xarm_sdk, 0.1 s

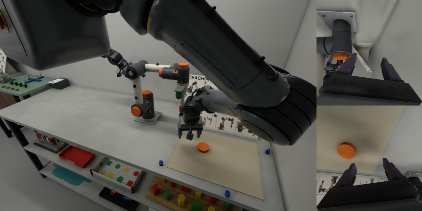R 368 -225 71, 27 17 -95, -59 81 -2, 78. L 517 223 218, 37 -66 -65, 93 24 27, 72. Base. Camera -170 -490 585, 66 55 -51, 62 -78 -5
right.set_servo_cartesian([368.3, -224.6, 70.6, -178.7, 18.5, -143.2])
right.set_gripper_position(702)
left.set_servo_cartesian([517.2, 222.8, 218.2, 157.1, 45.0, 88.0])
left.set_gripper_position(647)
base.move(0.0, 0.0, 0.0)

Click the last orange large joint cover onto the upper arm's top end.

right.set_servo_cartesian([384.4, -269.3, 63.2, -179.3, 6.5, -138.4])
left.set_servo_cartesian([517.0, 223.0, 218.2, 157.2, 45.0, 88.0])
base.move(0.0, -0.1, 0.0)
